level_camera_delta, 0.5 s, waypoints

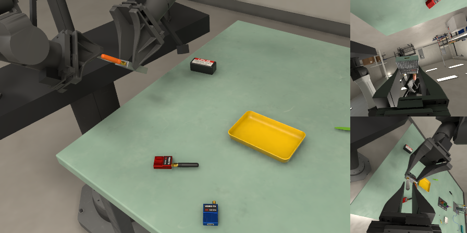R -195 332 599, 62 65 44, 78 -56 -27, 20. L -134 380 623, -60 35 -72, 70 -20 -69, 45. Camera 566, -6 66 75, 100 9 0

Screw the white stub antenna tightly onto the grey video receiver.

R497504500426422447500 L500500500500500500490
